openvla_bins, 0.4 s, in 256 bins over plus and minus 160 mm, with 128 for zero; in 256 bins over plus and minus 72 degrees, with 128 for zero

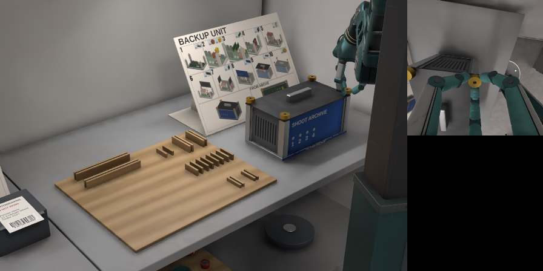R 409 -133 1705, 1 89 46, 28 44 -85, 24, tips 0 -21 151, 17 10 151, -17 10 151. Base. Camera 816, -1 -89 -46

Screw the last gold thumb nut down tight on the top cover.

128 128 129 127 52 89 45 128 125 129 130 130 129 126 129 129 128 128 128
